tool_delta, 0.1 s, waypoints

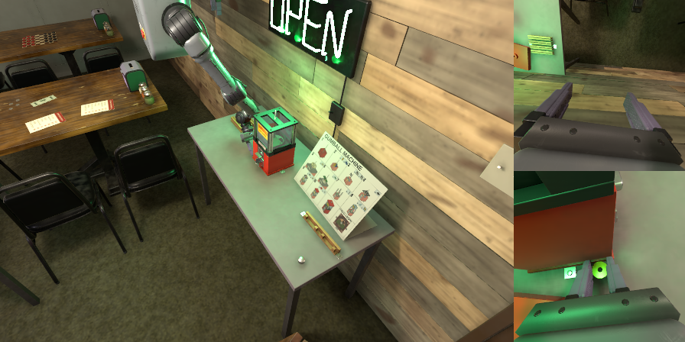R -10 1104 1290, 32 77 -56, -87 0 -49, 27. L -247 560 1976, 0 100 0, -41 0 91, 94. Base. Camera 1854, 0 70 72, 100 0 0

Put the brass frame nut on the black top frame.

R507502491501500499473 L500500500 B500500500
